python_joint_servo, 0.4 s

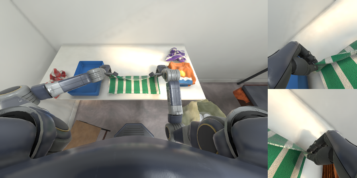R joints 10 10 -12 101 0 -65 3, 533 -190 86, 16 0 -99, 99 0 16, 0, tips 15 39 125, 22 52 126, 4 51 127, -12 47 122, -27 49 109. L joints 55 68 -110 100 18 -53 73, 537 193 85, 16 0 -99, -99 0 -16, 0, tips 15 -38 126, 22 -54 127, 4 -53 128, -13 -47 122, -28 -49 109. Torso joints 624. Base. Head 0 62. Camera 98 1 666, 47 0 -88, 0 -100 0
right.servo_j([0.173, 0.182, -0.213, 1.765, -0.002, -1.135, 0.056])
right.gripper.move(0.000)
right.move_thumb(0.015, 0.039, 0.125)
right.move_index(0.022, 0.052, 0.126)
right.move_middle(0.004, 0.051, 0.127)
right.move_ring(-0.012, 0.047, 0.122)
right.move_little(-0.027, 0.049, 0.109)
left.servo_j([0.965, 1.184, -1.919, 1.750, 0.321, -0.928, 1.277])
left.gripper.move(0.000)
left.move_thumb(0.015, -0.038, 0.126)
left.move_index(0.022, -0.054, 0.127)
left.move_middle(0.004, -0.053, 0.128)
left.move_ring(-0.013, -0.047, 0.122)
left.move_little(-0.028, -0.049, 0.109)
torso.move(0.624)
base.move(0.000, 0.000, 0.000)
head.move(-0.001, 1.081)

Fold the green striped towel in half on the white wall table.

right.servo_j([0.193, -0.023, -0.202, 1.905, -0.014, -1.005, 0.012])
right.move_thumb(0.017, 0.058, 0.118)
right.move_index(0.020, 0.040, 0.122)
right.move_middle(0.004, 0.045, 0.123)
left.servo_j([1.111, 1.086, -2.028, 1.889, 0.078, -0.966, 1.346])
left.move_thumb(0.017, -0.060, 0.118)
left.move_index(0.020, -0.041, 0.122)
left.move_middle(0.005, -0.044, 0.123)
left.move_little(-0.028, -0.050, 0.109)
torso.move(0.625)
